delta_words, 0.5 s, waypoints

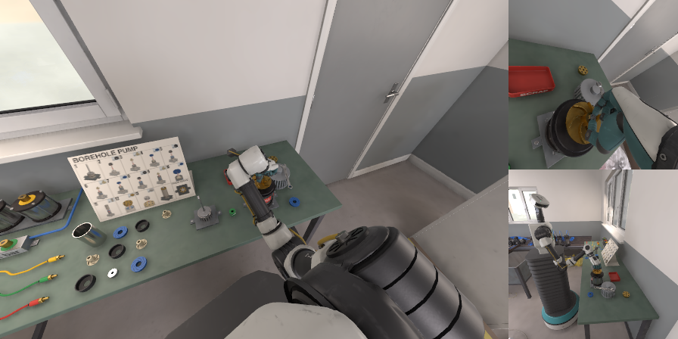R 37 546 486, -1 100 0, 48 0 88, 2, tips 17 34 106, 18 59 107, 6 43 73, -10 40 65, -21 39 59. Base. Head -35 45. Camera 716, 0 71 70, 100 0 0

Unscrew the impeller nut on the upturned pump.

R left 1 tipaway 0 close 2t501510495i502489494m500500494r500500495l501500495 B500500500
